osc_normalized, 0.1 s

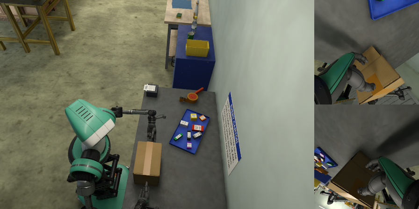R 432 -185 924, 0 100 0, 9 0 -100, 72, tips 15 4 125, 21 90 126, 4 90 125, -12 91 122, -28 93 108. L 435 190 927, 1 -100 0, -10 -1 100, 72, tips 15 -3 124, 24 -90 125, 6 -90 125, -10 -40 66, -22 -39 60. Base. Camera 500 -738 2457, -3 65 -76, 100 8 3

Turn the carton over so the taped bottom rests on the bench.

[0.000, 0.014, -0.001, 0.000, 0.000, 0.000, -0.49, 0.000, 0.000, 0.000, 0.000, 0.000, 0.000, 0.000, 0.000, 0.000, 0.000, 0.000, 0.000, 0.000, 0.000, 0.000, -0.002, -0.030, 0.002, 0.000, 0.000, 0.000, -0.51, 0.000, 0.000, 0.000, 0.000, 0.000, 0.000, 0.000, 0.000, 0.000, 0.000, 0.000, 0.000, 0.000, 0.000, 0.000, 0.000, 0.000, 0.000]
